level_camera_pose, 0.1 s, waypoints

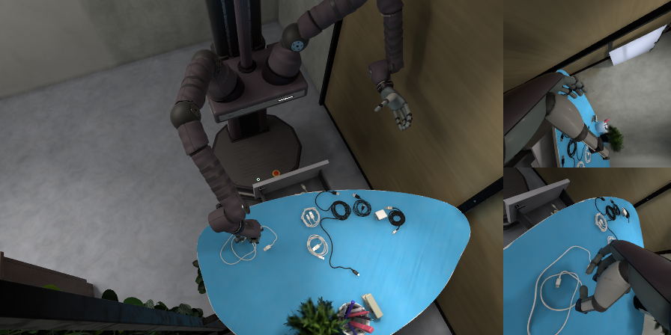R -91 1284 333, -10 96 -26, 92 19 35, 13, tips 16 21 122, 16 63 123, 7 35 80, -9 32 70, -22 31 62. L 488 1070 751, -41 -8 -91, -87 -27 42, 114, tips 15 24 137, 21 -109 141, 4 -109 141, -13 -110 136, -28 -111 118. Camera 2103, -5 89 45, 100 6 0
R477821333490596474592519535013t500500500i500500500m500500500r500500500l500500500 L622767438459492409413473542114t500500500i500500500m500500500r500500500l500500500

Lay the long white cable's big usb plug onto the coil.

R483820333489598485599511493014m500500499 L622768438459492409413473542114
